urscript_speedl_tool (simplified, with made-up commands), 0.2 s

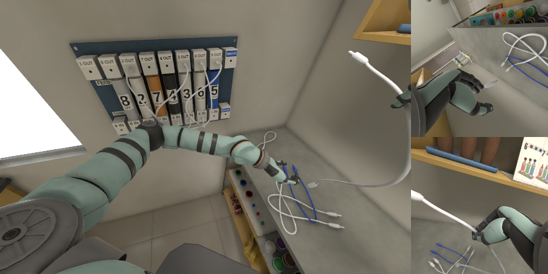R 364 124 232, 7 88 46, 99 0 -15, 0, tips 10 34 104, 15 38 104, 6 38 53. L 288 410 283, 86 31 40, -34 -24 91, 36, tips 13 -15 105, 18 -64 105, 3 -64 106. Base. Head 20 40. Camera 1503, -1 66 75, 100 1 0

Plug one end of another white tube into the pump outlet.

right: speedl(in_tool([-0.001, 0.002, 0.000, 0.00, 0.00, 0.00]), a=5)
right: rq_move(255)
right: set_thumb([0.000, 0.000, 0.000])
right: set_index([0.000, 0.000, 0.000])
right: set_middle([0.000, 0.000, 0.000])
left: speedl(in_tool([-0.084, -0.174, -0.037, 0.45, 0.40, 0.38]), a=5)
left: rq_move(138)
left: set_thumb([0.000, 0.000, 0.000])
left: set_index([0.000, 0.000, 0.000])
left: set_middle([0.000, 0.000, 0.000])
set_base([0.000, 0.000, 0.00])
set_head([0.00, 0.00])
